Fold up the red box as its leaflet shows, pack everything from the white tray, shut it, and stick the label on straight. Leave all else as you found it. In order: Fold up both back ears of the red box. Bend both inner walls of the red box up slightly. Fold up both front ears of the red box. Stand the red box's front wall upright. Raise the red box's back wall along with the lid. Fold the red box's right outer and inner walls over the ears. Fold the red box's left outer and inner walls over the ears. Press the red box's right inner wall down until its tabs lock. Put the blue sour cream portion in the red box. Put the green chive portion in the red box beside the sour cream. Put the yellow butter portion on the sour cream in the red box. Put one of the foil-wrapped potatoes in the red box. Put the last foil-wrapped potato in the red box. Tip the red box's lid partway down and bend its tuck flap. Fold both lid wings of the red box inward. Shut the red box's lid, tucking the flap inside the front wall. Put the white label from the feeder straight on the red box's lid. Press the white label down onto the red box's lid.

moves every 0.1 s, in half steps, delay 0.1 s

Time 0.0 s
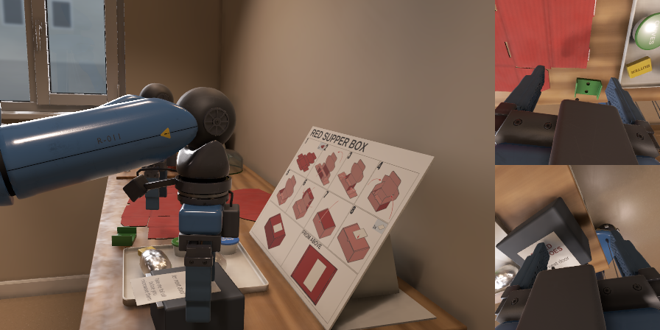C511 R490567374500600500504500400094e420515337 L452567481500600500504500400094e390531436

hold
R500494500 L500494500
R500480500e500482500 L500480500e500482500
R500464500e500464500 L500464500e500464500
R498454499e500456500 L500454500e500456500
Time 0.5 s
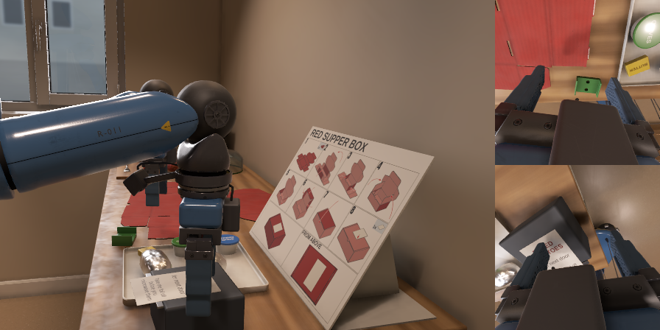C511 R490564375500600500504500400094e420514337 L452564481500600500504500400094e390530436

R498452499e500458500 L498452499e502458501
R500456500e500460500 L498454499e500460500
R500466500e500462500 L500468500e498462499
R500484500e498474499 L500484500e496474499
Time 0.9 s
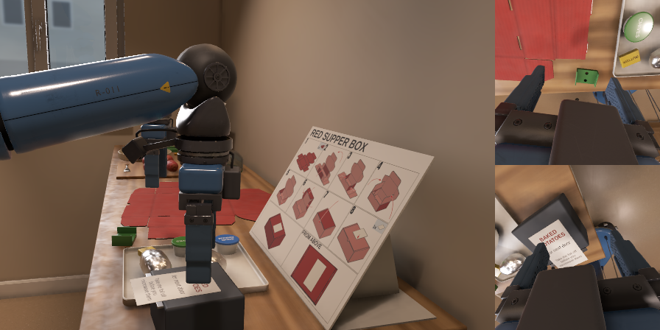C511 R490554374500600500504500400094e420504337 L452553481500600500504500400094e390520436

hold
L500500500
hold
hold
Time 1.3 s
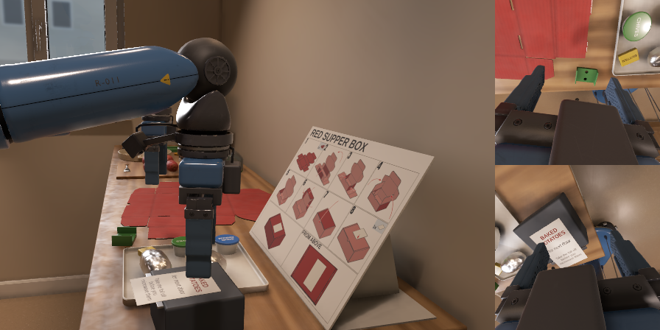C511 R490553374500600500504500400094e420501337 L452553481500600500504500400094e390517436

hold
B500502500
B500505501
B500510501
B500514501
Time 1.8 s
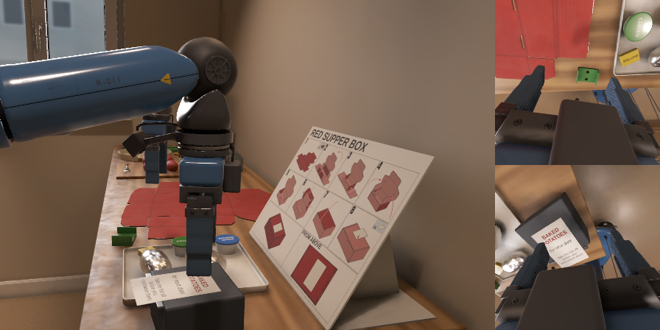C511 R490553376500600500504500400094e420501338 L452552482500600500504500400094e390517437

B500519502
B499523503
B499527503
B500530503
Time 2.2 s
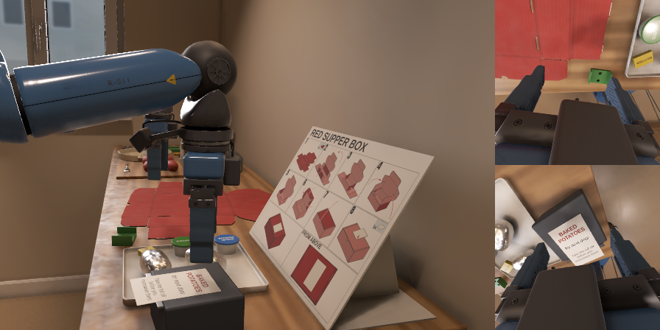C511 R489553386500600500504500400094e419501347 L450553492500600500504500400094e389517446

B500534503
B499538503
B499541504
B499544505
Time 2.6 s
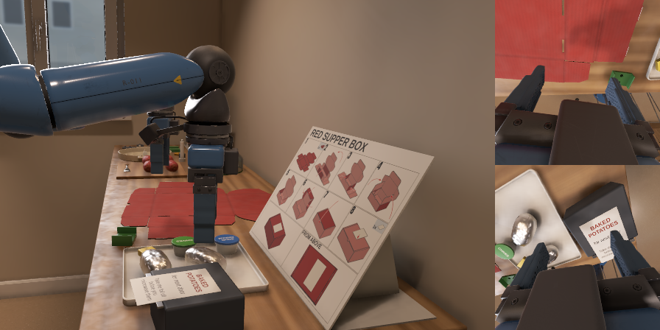C511 R488553403500600500505500400094e419501363 L448552509500600500505500400094e387517461

B499546505
B499549505
B500551505
B499553505
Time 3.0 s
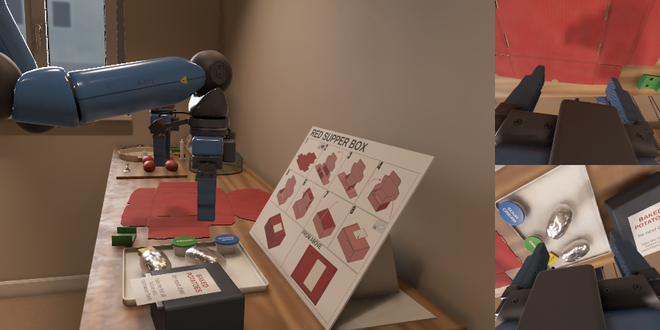C511 R486553427500600500507500400094e417501384 L444552532500600500507500400094e384517482

B499554505
B499556506
B499556506
B499557506
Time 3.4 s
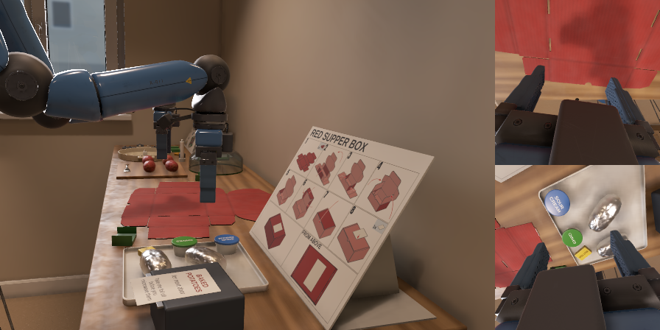C511 R484553454500600500509500400094e416501410 L440552559500600500509500400094e381517507

B499557505
B499557505
B499556506
B499555506
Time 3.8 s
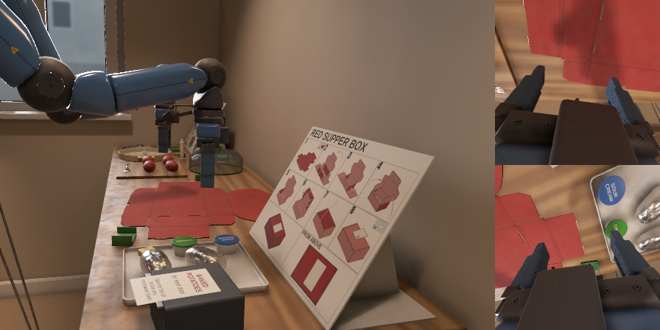C511 R481553482500600500511500401094e413501437 L435553586500600500510500401094e377517534

B499554505
B499553505
B499550505
B499548505
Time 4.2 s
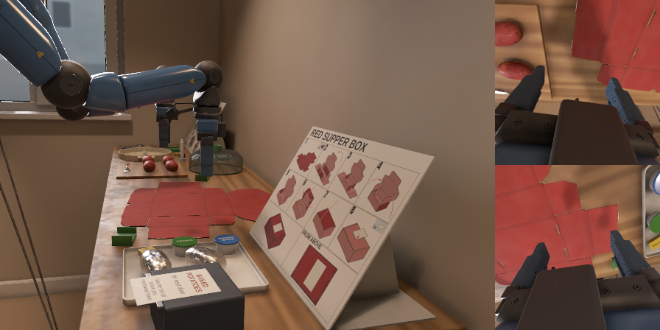C511 R477553509500600500512500401094e411501462 L430553612500600500512500401094e373517558

B500546505
B500544505
B499540504
B499536503
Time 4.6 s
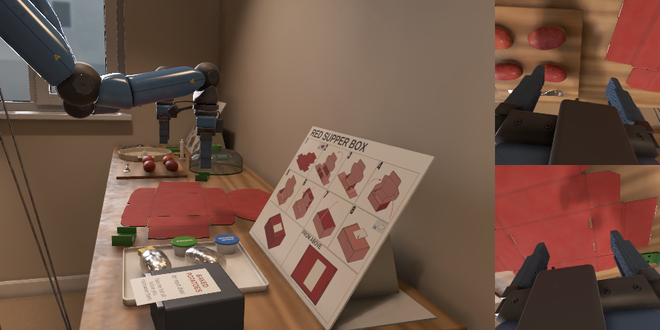C511 R474553531500600500514500401094e408501484 L425553633500600500514500401094e369517580

B500533503
B500530503
B499526503
B499521502
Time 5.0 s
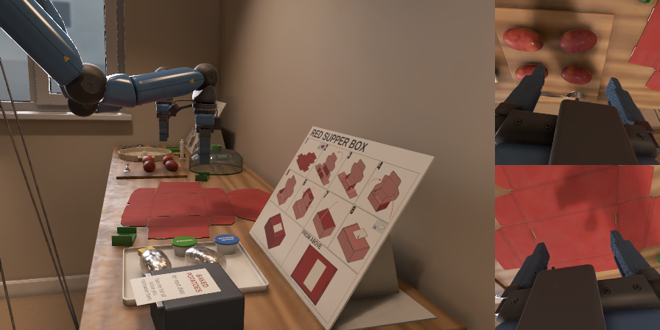C511 R471553546500600500515500401094e406501500 L422553648500600500514500401094e366517595

B500517502
B500513502
B500509501
hold
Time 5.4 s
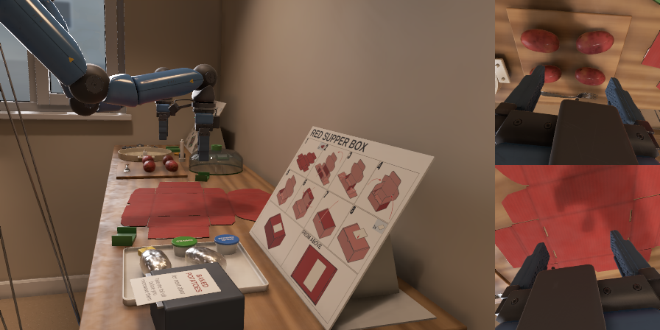C511 R470553554500600500515500401094e405501508 L420553656500600500515500401094e364517603

hold
hold
hold
hold
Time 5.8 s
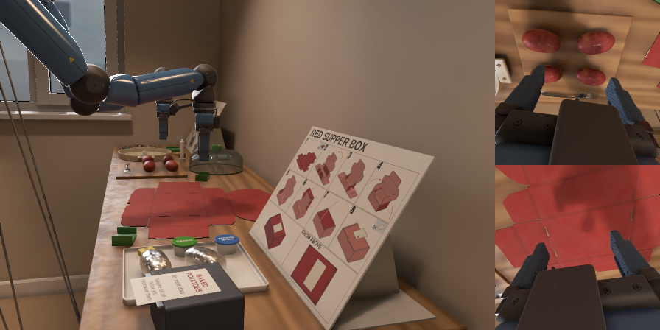C511 R470553554500600500515500401094e405501509 L420552656500600500515500401094e364517604

hold
R501500496500500500460 L503500497500500500460
R515500463496500499460 L529500471503500499460
R528500425493500495460 L560500442505500498460
